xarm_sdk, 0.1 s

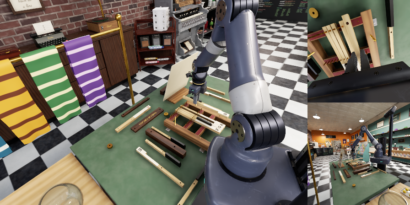R 258 -375 115, 0 0 -100, -42 -91 0, 11. Base. Camera 224 410 712, 28 -74 -61, -95 -31 -6
arm.set_servo_cartesian([257.7, -375.3, 115.2, -179.7, 0.1, -24.6])
arm.set_gripper_position(85)
base.move(0.0, 0.0, 0.0)

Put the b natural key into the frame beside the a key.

arm.set_servo_cartesian([255.8, -378.0, 95.2, -180.0, 0.1, -24.6])
arm.set_gripper_position(0)
base.move(-0.1, -0.1, 0.0)
